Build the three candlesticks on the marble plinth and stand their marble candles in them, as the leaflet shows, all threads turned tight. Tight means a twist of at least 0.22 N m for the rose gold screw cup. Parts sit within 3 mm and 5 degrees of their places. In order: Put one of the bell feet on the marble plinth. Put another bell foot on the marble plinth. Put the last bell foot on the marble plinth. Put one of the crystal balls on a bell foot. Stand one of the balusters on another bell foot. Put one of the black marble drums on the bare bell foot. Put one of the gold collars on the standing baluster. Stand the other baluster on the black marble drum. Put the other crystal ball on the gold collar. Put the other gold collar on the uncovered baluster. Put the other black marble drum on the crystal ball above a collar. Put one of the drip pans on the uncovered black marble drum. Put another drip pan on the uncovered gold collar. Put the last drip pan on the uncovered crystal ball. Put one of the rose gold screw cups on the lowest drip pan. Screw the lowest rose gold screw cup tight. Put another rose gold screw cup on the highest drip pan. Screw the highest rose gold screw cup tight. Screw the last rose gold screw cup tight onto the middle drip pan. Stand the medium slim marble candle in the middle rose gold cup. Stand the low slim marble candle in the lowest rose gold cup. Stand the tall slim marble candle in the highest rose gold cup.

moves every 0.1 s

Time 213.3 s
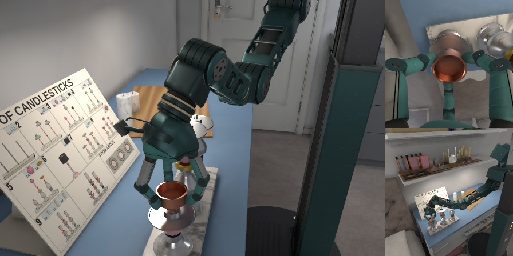C526 R491592370501600500575500566052t500466652i530517652m471517652e533561435

R500503501t500510497i484492495m516494495
R500501500i485492495m516494495
Ri485492495m516494495
Ri485492495m516494495
R500501500500502500500t500507498i489495497m511495497
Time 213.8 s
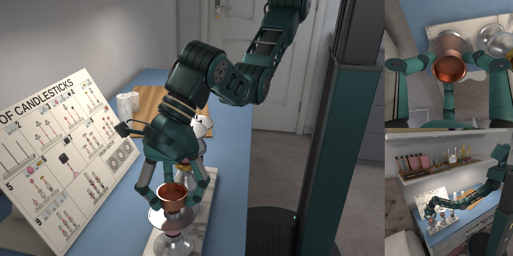C526 R491593370500600500575500566052t500466652i530517652m471517652e533561435

R500501500500511500500t500502499i497498499m503499499
R500501500500523500500t500501500i499500500m501500500
R500501500500539500500t500501500
R500501500500549500500t500499500i501500500m499500500
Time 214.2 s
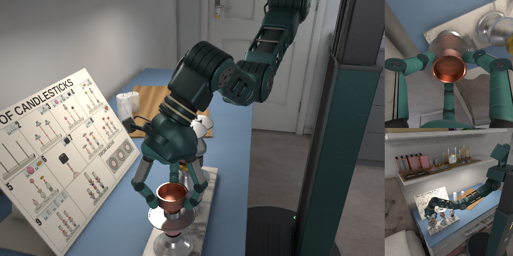C526 R491593370501600500592500539054t500465652i531518652m469518652e535558433

R500501500500548501500t500499500
R500500500500535501500t500497500i503502500m497502500
R500499500500505500500
R500499500500476500500
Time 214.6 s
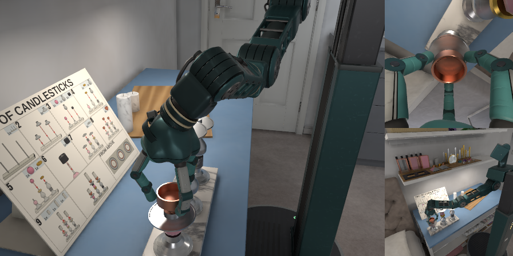C526 R491593370500600500600500496059t500462652i533519652m467519652e536549428

R500500500500456500500
R500499500500448500500t500503500i497498500m503498500
R499500500500452500500t500502500
R499500500500465500500t500506498i493496498m508496498
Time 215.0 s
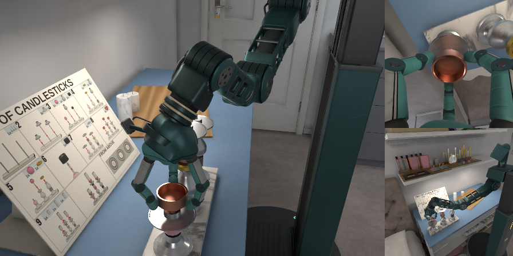C526 R491593370500600500582500558057t500464652i532519652m468518652e534560434

R499500501499495500500t500500501i500500501m501500500
R500500501499524500500t500503500i495497499m505497499
R500500500500544500500t500506499i491495498m510494497
R500500500501552500500t500506498i493496498m508495498
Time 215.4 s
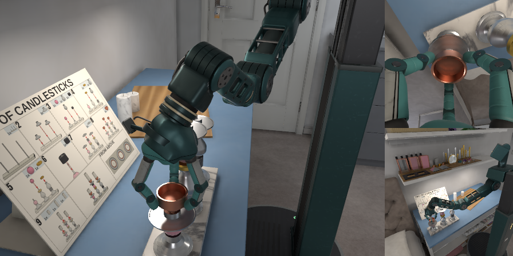C526 R491593370501600500592500540053t500465652i531518652m470517652e535558433

R500499500500549500500t500501499i499499499m501499499
R500499500500535501500t500498500i502501500m498501500
R500499500500505501500t500498500i503501500m497502500
R500499500500476500500t500497500i503502500m497502500
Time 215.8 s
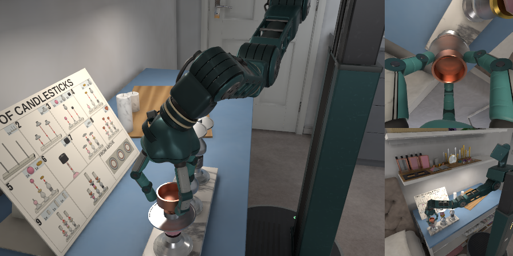C526 R491593370500600500600500495057t500464652i532519652m469518652e536549428

R500500501500456499500i502501500
R500500500500448500500t500502500i497498500m502499500
R499500500500452501500m504498500
R499500500500465500500t500507499i492495498m508495498
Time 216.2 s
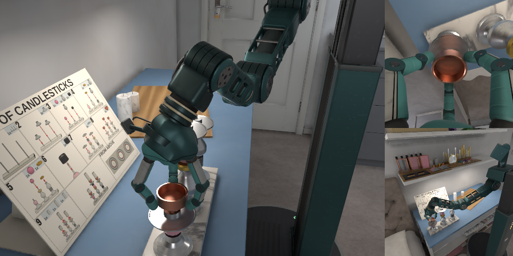C526 R491593370500600500582500558057t500464652i532519652m468518652e534560434

R499500500499495500500t500500501i499500500m500500501
R500500500499524500500t500503499i495497499m504498499
R501500500500544500500t500506498i491495497m509495497
R501500500500552500500t500506498i492495498m508495497
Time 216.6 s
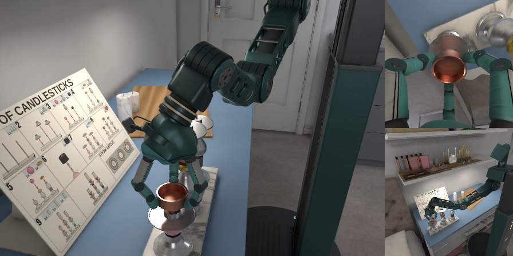C526 R491593370500600500592500540053t500466652i531518652m469518652e535558433

R500500499500548500500t500501500i498499500m502499500
R500499500500535501500t500498501i501501501m498501501
R500499500500506501500t500497501i502501500m497501501
R501500499501477500500t500497500i502501500m497502500
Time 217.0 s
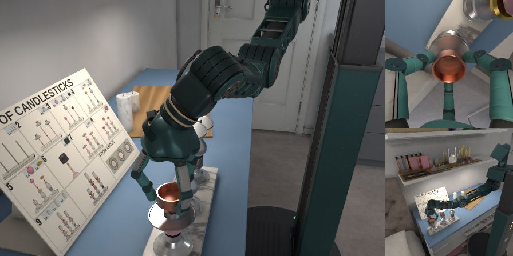C526 R491593370500600499600500496056t500464653i532519653m468518653e536549428

R500501500501456499500i502501500
R500500501500449500500t500501500i499500500m501500500
R499500502499452500500t500506499i494497499m507496499
R499499501500465500500t500510498i489494497m512493497
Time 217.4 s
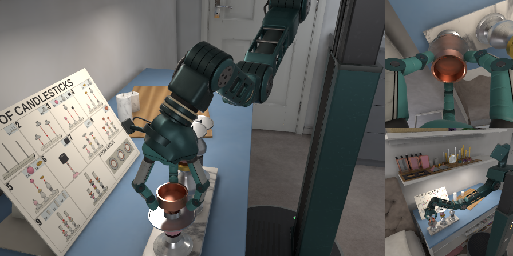C526 R491593370500600500582500558057t500464652i532519652m468518652e534560434

R499500500500495500500t500511497i487492496m514492496
R500500500500524500500t500509497i489494496m512493496
R500500500500544500500t500506498i491495497m510494497
R500500500500552500500t500504499i494497498m506497498
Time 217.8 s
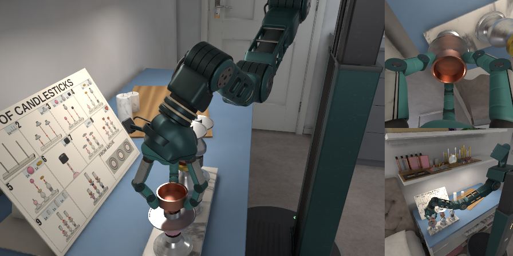C526 R491593370501600500592499540052t500466652i530517652m470517652e535558433

R500499500500549501500t500501500i498499500m502499500
R500499500500535501500t500499500i501500500m499500500
R500499500500505500500t500499500i501501500m499501500
R500500500500476500500t500498500i502501500m498501500
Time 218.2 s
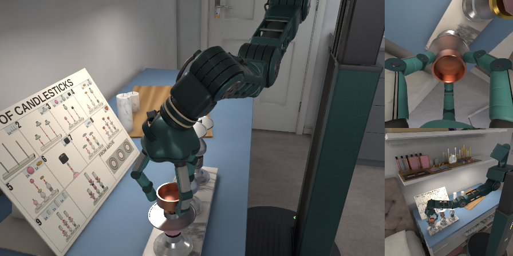C526 R491593370500600500600500495056t500464652i532518652m469518652e536549428

R500501500500456500500t500498500i502501500m498501500
R500500500500448500500t500501500i499500500m501500500
R499500500500452500500t500505499i494497499m506496499
R499500500500465500500t500509498i489494497m511493497
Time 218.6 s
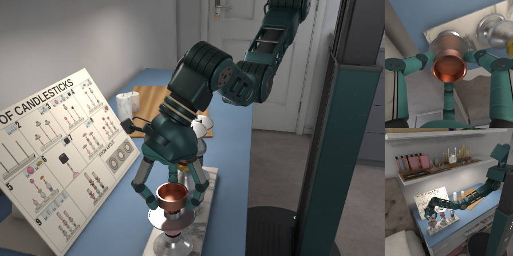C526 R491593370500600500582500558056t500464652i532519652m469518652e534560434

R500500501500495500500t500510497i487493496m513492496
R500500501500524500500
R500500500500544500500t500507498i490494497m511494496
R500499500500552500500t500505499i493496498m507496498
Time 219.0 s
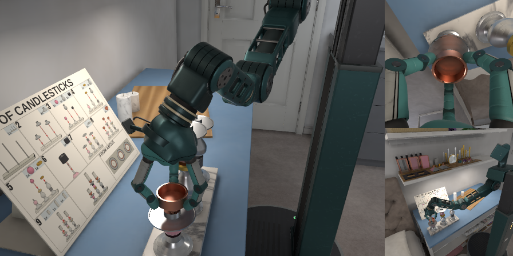C526 R491593370501600500592499540052t500466652i530518652m471517652e535558433

R500499500500549501500t500501500i498499500m502499500
R500499500500535501500t500499500i501500500m499500500
R501499500500505501500t500498500i501501500m499501500
R501500500500476500500t500498500i501501500m498501500
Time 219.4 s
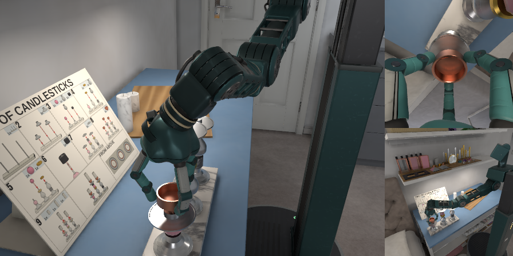C526 R491593370500600500600500495056t500464652i532519652m469518652e536548428

R500500501500456499500t500498500i501501500m498501500
R499500501500448500500i498499500m501500500
R499500501499452500500t500503500i496498499m504497499
R500500500499465500500t500507499i491495498m510494498
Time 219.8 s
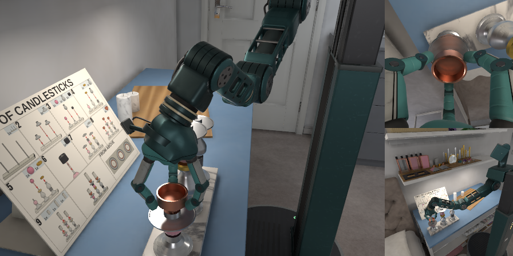C526 R491593370500600500582500558056t500463652i532518652m469518652e534560434

R499499500500495500500t500511497i487493496m513492495
R500500500500524500500m512493496
R500500500500544500500t500507498i489494497
R500500500500552500500t500505499i493496498m508496498
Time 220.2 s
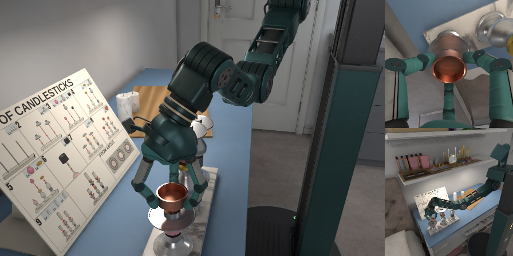C526 R491593370501600500592500540052t500466652i530517652m470517652e535558433

R500499500500549501500t500501500i498499500m502499500
R500499500500535501500t500499500i501500500m499500500
R500500500500505500500t500499500i501501500m499501500
R500500500500476500500t500498500i502501500m498501500
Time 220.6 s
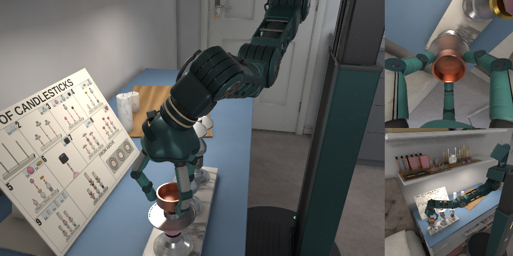C526 R491593370500600499600500496056t500464652i532518652m469518652e536549428

R500500500501456500500t500498500
R500500500500449500500t500499500i498499500m501499500
R499500501500452500500t500504500i495497499m505497499
R499500501500461500500t500508498i490494497m510494497
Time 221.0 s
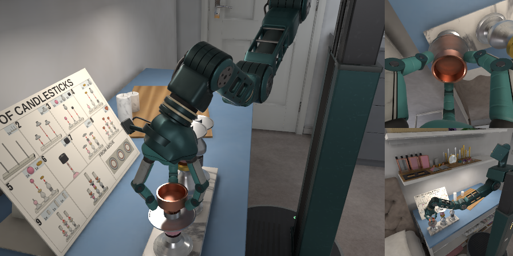C526 R491593370500600500582500558056t500463652i532518652m469518652e534560434

R499499500499478500500t500511497i488493496m513492496
hold
Rt500508498
hold
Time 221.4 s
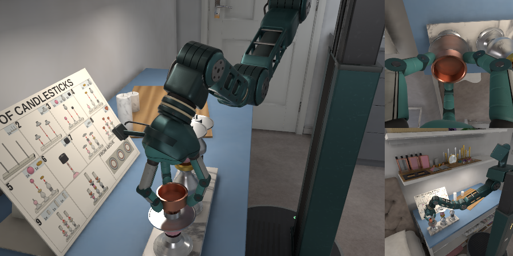C526 R491593370500600499569500573052t500466652i530518652m470517652e533562436

R499499500500504500500t500507498
R499499500500517500500i489494497m511494496
R500499500501532500500
R500500500501545500500i490495497
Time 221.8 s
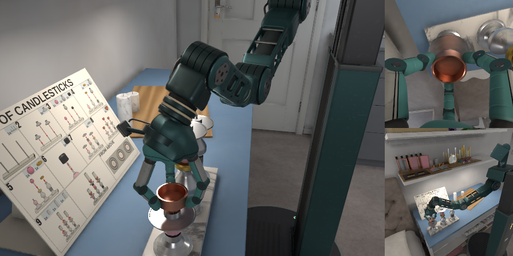C526 R491593370501600500584500555052t500466652i530517652m470517652e534560434

R500500500500551500500t500505499i493496498m508496498
R500499500500548501500t500501500i498499500m502499500
R500499500500536501500t500499500i501500500m499500500
R500499500500506500500t500499500i501501500m499501500
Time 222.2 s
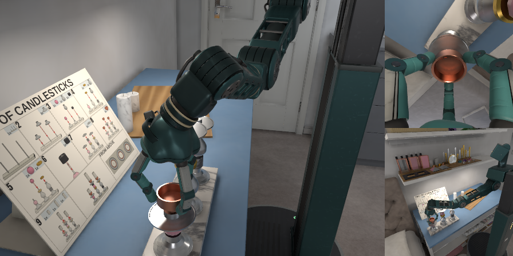C526 R491593370500600500600500493054t500465652i531518652m470518652e536548428

R500500500500476500500t500498500i501501500m498501500
R500501500500455500500i501501500
R500500500500448500500t500501500i499500500m501499500
R499500501500452500500t500505500i494497499m507496499
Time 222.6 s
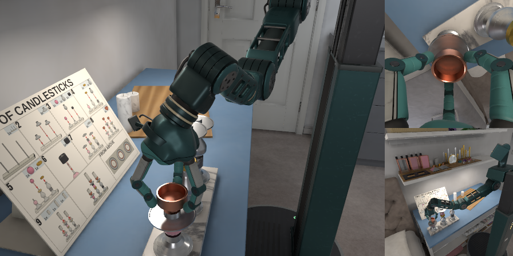C526 R491593370500600500590500544058t500463652i533519652m468518652e535558433

R499500501499465500500t500509498i489494497m512493497
R500500500500495500500t500510497i487493496m513493496
R500500500500524500500t500508498i489494497
R500500500500544500500t500506498i492495498m509495497
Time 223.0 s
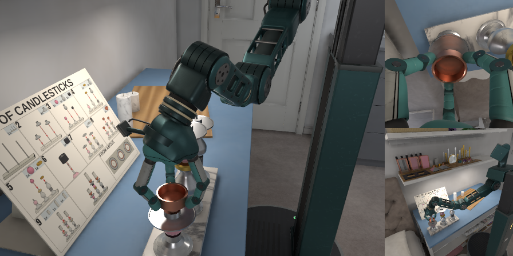C526 R491593370500600500583500555052t500466652i531518652m471517652e534560434

R500500500500552500500t500503499i495497499m506497498
R500500500500549500500t500501500i498499500m502499500
R500499501500535501500t500499500i501500500m499500500
R500499500500505501500t500499500m499501500
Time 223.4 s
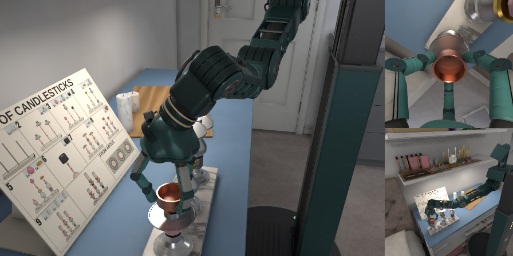C526 R491593370500600499600500493054t500465652i531518652m470518653e536548428

R500500500500476500500t500498500i502501500m499501500
R500500501500456499500t500498500i502501500m498501500
R500500501500448500500t500499500i500500501m501500500
R499500500500452501500t500504500i494497499m506497499
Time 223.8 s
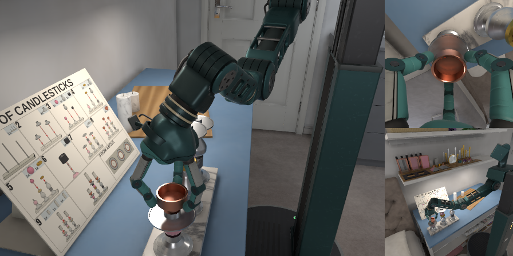C526 R491593370501600500590499544058t500463652i533519652m468518652e535558433

R500500500500465501500t500509498i489494497m511494497
R499499500500495500500t500511497i487492495m513492495
R500500500500524499500i488493496m512493496
R500500500500544500500t500506498i490495497m510494496
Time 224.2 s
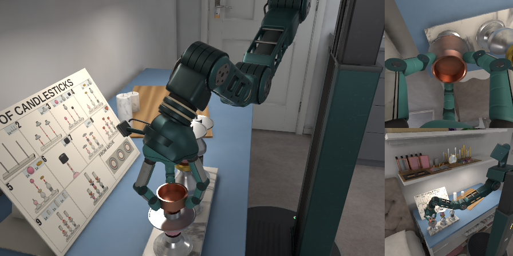C526 R491593370500600500584499555052t500466652i531518652m471517652e534560434

R500499500500552500500t500504499i494496498m507496498
R500499500500548501500t500501500i498499500m502499500
R500499500500535501500t500499500i501500500m499500500
R500499500500505500500t500499500i501501500m499501500
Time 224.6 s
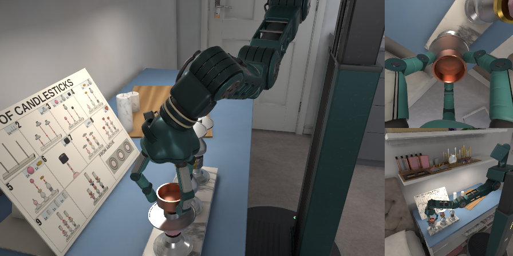C526 R491593370500600500600500494054t500465652i532518652m470517652e536548428

R500500500500476500500t500498500i501501500m498501500
R500500501500456500500t500498500i501501500m498501500
R500500501500449500500i498499500m501499500
R500500501500452500500t500503500i496498499m504497499
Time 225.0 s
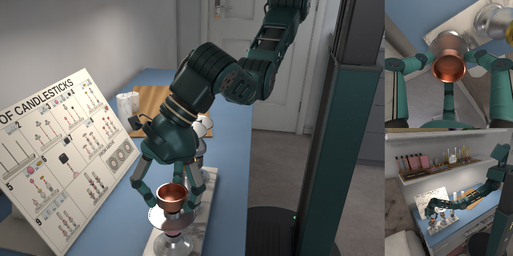C526 R491593370500600500590500543058t500463652i533519652m468518652e535558433

R500500500499465500500t500507499i491495498m510494498
R499500500499495500500t500499500i499500500m501500500
R499500500500524500500t500502500i495497499m505497499
R500500500501544500500t500505499i491495498m510494497
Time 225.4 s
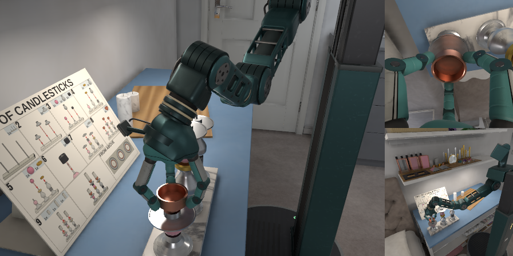C526 R491593370500600500584500555055t500464652i531518652m469518652e534560434

R500500500500552500500i492495498m509495498
R499500499500548501500t500501500i498499500m502499500
R499500500500535501500t500499500i502501500m499501500
R499500500500505500500t500497500i502501500m498501500
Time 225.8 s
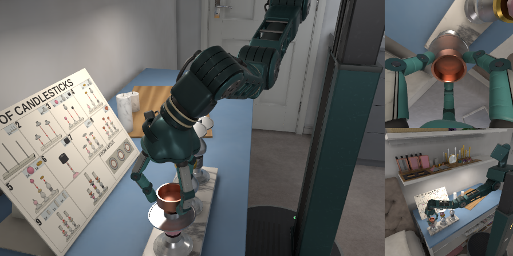C526 R491593370500600500600500494055t500464652i531518652m469518653e536548428

R500500500500476500500t500497500i502501500m498501500
R500500500500456500500m498501500
R500500501500448500500t500503500m501499500
R499500501500452500500i496498499m505497499
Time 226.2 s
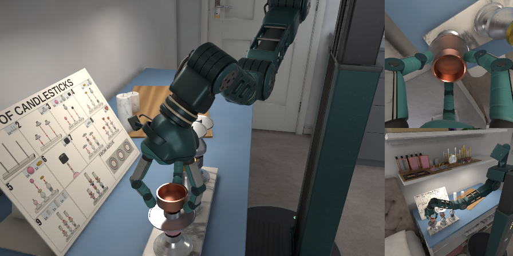C526 R491593370500600500590500544059t500462652i533519652m468519653e535559433

R499500500500465500500t500507499i491495498m510494498
R500500500500495500500t500501500i499499500m501499500
R500500501500524500500t500504499i495497499m506497498
R500500500500544500500t500507498i491495497m510494496
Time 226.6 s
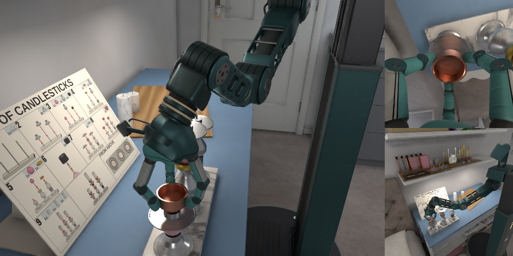C526 R491593370500600500583500555054t500465652i531518652m470518653e534560434

R500500500500552500500t500505498i493496498m508496497
R500499500500549501500t500501500i498499500m502499500
R500499500500535501500t500499500i501501500m499501500
R500499500500505500500t500498500i502501500m498501500
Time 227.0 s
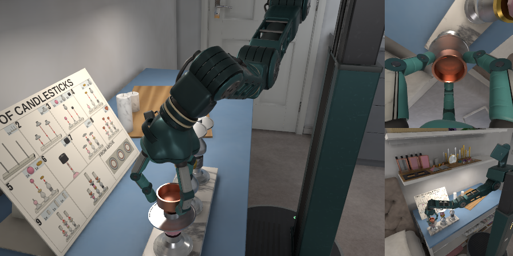C526 R491593370500600500600500493054t500465652i531518652m470518652e536548428

R500500500500476500500t500497500i502501500m497502500
R500500501500456500500t500497500i502501500
R500500501500448500500t500502500i498499500m501499500
R499500500499452500500i496498499m504498499
